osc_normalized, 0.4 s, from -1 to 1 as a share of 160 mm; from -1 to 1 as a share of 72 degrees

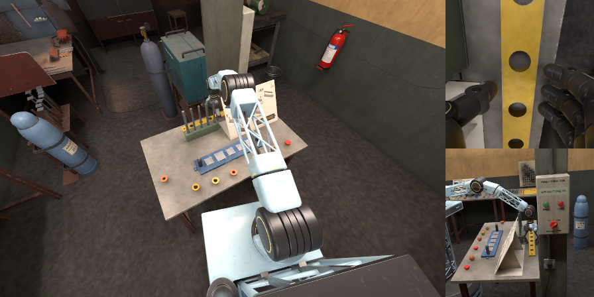R 955 59 32, 0 1 -100, 95 30 1, 58, tips 0 -42 176, 30 39 178, 0 39 178, -30 39 178. Camera 11 189 929, 57 -12 -82, -20 -98 0

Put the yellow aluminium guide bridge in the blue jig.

[0.002, 0.000, -0.060, 0.000, 0.000, 0.000, 0.24, 0.000, 0.000, 0.000, 0.000, 0.007, 0.001, 0.000, 0.000, 0.000, 0.000, 0.013, 0.000]
